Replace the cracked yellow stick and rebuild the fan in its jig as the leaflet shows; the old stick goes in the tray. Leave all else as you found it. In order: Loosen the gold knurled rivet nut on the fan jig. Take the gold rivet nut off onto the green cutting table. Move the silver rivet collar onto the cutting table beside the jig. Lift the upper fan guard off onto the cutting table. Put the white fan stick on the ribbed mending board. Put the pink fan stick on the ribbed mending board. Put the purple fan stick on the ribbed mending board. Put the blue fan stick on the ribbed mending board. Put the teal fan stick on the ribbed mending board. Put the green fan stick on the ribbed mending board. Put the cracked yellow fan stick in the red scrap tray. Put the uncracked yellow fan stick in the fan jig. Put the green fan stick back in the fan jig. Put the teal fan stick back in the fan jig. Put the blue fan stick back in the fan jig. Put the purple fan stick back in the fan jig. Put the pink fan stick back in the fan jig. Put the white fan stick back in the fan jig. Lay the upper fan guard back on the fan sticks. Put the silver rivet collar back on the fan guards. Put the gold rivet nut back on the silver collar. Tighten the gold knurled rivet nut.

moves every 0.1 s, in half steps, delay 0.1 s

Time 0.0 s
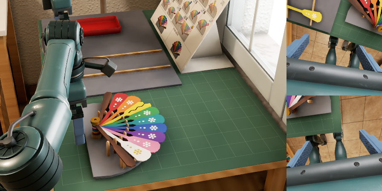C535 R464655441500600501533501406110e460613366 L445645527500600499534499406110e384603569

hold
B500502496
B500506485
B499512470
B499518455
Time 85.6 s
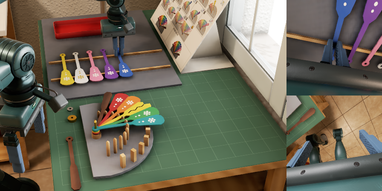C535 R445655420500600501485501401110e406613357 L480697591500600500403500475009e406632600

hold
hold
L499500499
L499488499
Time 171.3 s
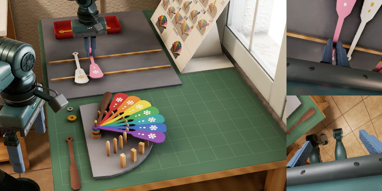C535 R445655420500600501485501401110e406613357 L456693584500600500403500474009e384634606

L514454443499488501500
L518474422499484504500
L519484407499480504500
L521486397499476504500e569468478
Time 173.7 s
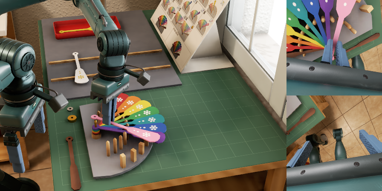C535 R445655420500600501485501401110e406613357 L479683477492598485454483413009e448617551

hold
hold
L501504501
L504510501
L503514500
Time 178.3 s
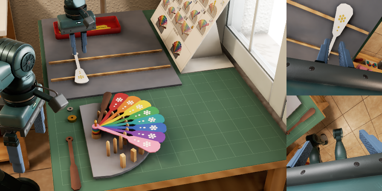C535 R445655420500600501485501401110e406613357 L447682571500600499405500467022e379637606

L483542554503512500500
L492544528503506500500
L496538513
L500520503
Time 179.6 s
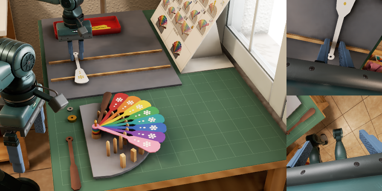C535 R445655420500600501485501401110e406613357 L444697581500600500403500475022e373639606

hold
hold
hold
L500502500500500500478
hold
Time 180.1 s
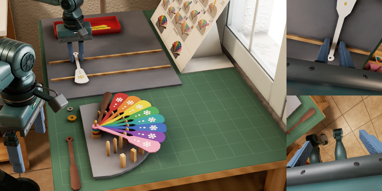C535 R445655420500600501485501401110e406613357 L444697581500600500403500474020e373639606

hold
hold
hold
hold
L499494499
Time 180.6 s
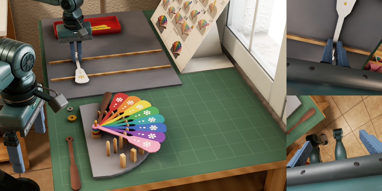C535 R445655420500600501485501401110e406613357 L444697581500600500403500474009e373639606

L500480500
L504460493
L507444479500496500500
L514446455499492501500
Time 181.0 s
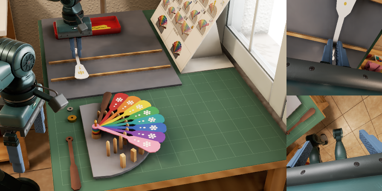C535 R445655420500600501485501401110e406613357 L445690579500600500404500473009e374639606

L522462429499490504500
L528480412499486504500
L531486404499484504500
L533488398497484506500
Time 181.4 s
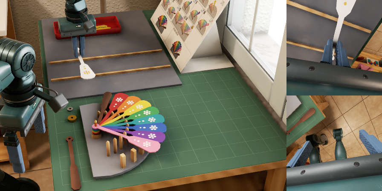C535 R445655420500600501485501401110e406613357 L450684564498600500407498465009e385633605

L533488398496484504500e595452470
L532488397497484503500e593450463
L532488399497484503500e587450454
L533490398496484504500
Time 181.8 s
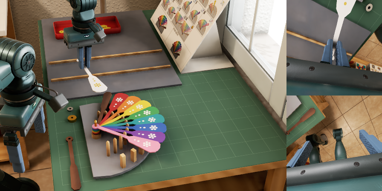C535 R445655420500600501485501401110e406613357 L457681541494600498411494454009e407623599

L535486399496484504500
L533486398496484501500
L533488398496482501500
L532488399497482503500e565476426
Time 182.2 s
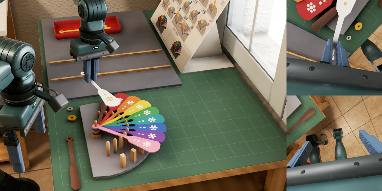C535 R445655420500600501485501401110e406613357 L465678516491599494419489442009e429614582

L533488398496484504500e560476419
L533488398496484501500
L533488398496484501500
L529490405496486501500
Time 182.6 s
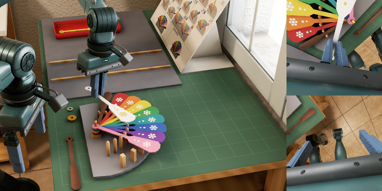C535 R445655420500600501485501401110e406613357 L472675493489599491427486433009e441610563

L528494415496486501500
L522508432496488501500e524502439
L518528448497492500500
L511538469
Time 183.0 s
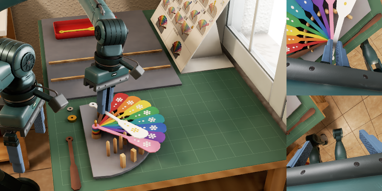C535 R445655420500600501485501401110e406613357 L476677477488599488434483427009e447611549

L506540486500498500500
L503528497
L500512500
hold
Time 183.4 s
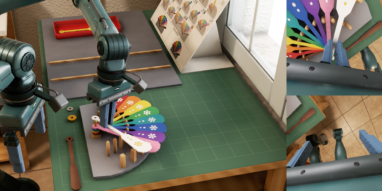C535 R445655420500600501485501401110e406613357 L477683475488599487435483426009e449614547

hold
L500500500
L500502500
L501508499
L501512499
L501514501
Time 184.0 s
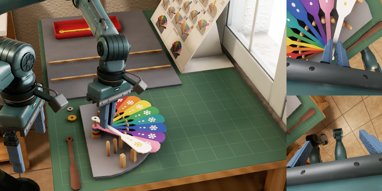C535 R445655420500600501485501401110e406613357 L477684475489599487435483426009e449615547

L501512501
L501512501
L500510500503500497500
L500508500508500491500
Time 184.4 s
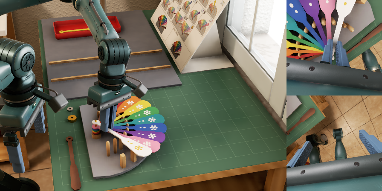C535 R445655420500600501485501401110e406613357 L478687475488599487435483426009e449616547

L500506500513500487500
L500506500514500486500e500476477
L500504500513500487500
L500506500508500494500
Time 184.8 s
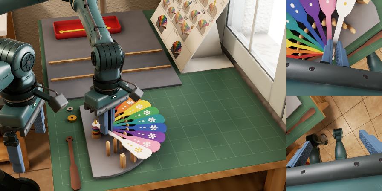C535 R445655420500600501485501401110e406613357 L477688475498600497434496425009e449612542

L500506500504500499500
L500502500501500499500
hold
L500500500
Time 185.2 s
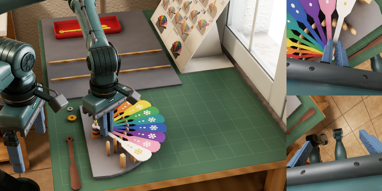C535 R445655420500600501485501401110e406613357 L477689475500600500434500425009e449612541

hold
L500500500500500500513
hold
hold
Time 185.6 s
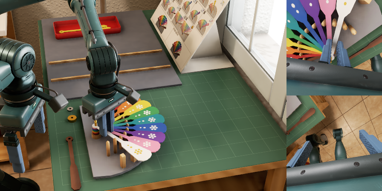C535 R445655420500600501485501401110e406613357 L477689475500600500434500425022e449612541

hold
L500492500
L500478500
L497462500500502500500
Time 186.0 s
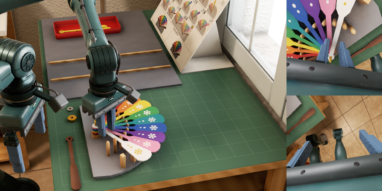C535 R445655420500600501485501401110e406613357 L477687475500600500434500425022e449611542

L496446499
L489450497500508500500
L476472496500518500500
L466492495501526501500
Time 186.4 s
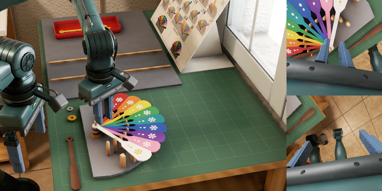C535 R445655420500600501485501401110e406613357 L474678475501600500428500430022e448607543

L456502493501532501500e497492503
L449506492500534500500e497492503
L449506492499536501500e497496506
L449506492499536501500
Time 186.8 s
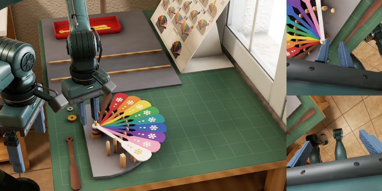C535 R445655420500600501485501401110e406613357 L464679473500600500413500451022e447606544

L452506492500536500500
L459512493500530500500
L466522495501524501500
L479540496501516501500
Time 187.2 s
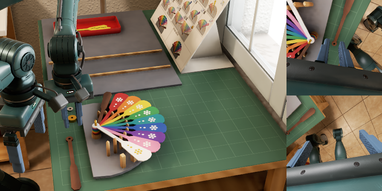C535 R445655420500600501485501401110e406613357 L455682472500600500404500472022e447607544

L490562499
L497566500e510528490
L499552501e507520490
L500530500
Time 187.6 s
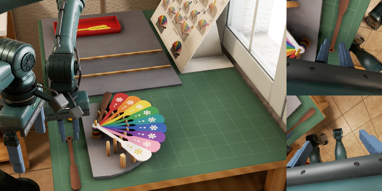C535 R445655420500600501485501401110e406613357 L454694472500600501403500475022e450612541

L500512500
hold
hold
hold
L499512499
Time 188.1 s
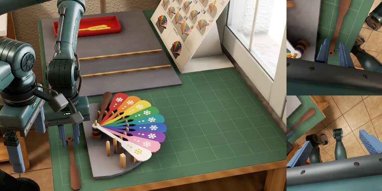C535 R445655420500600501485501401110e406613357 L454696472500600500403500475022e450613541

L499526499
L499528499
L499520499
L500512500
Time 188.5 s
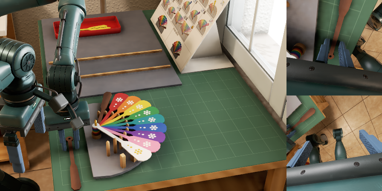C535 R445655420500600501485501401110e406613357 L453700471500600500403500475022e451616540

hold
hold
L500502500500500500478
hold
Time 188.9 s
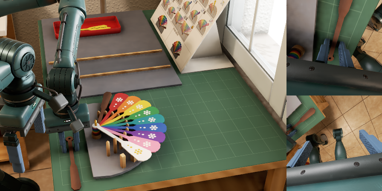C535 R445655420500600501485501401110e406613357 L453701471500600500403500475021e451616540

hold
hold
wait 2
L501500501
L501486501
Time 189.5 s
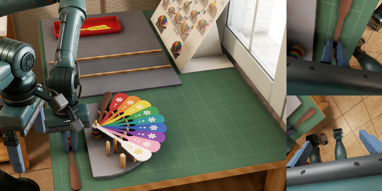C535 R445655420500600501485501401110e406613357 L453701471500600500403500475009e451617540

L501466499
L500436497e490462510
L503414500e486452514
L510420501499496501500e486462517
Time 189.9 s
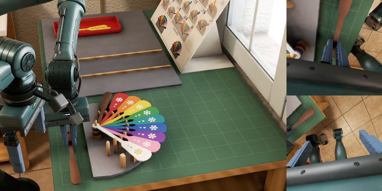C535 R445655420500600501485501401110e406613357 L453694471500600500403500475009e449612541

L520438503499490504500
L538464504499482507500
L555482507497474509500
L568490508494470511500
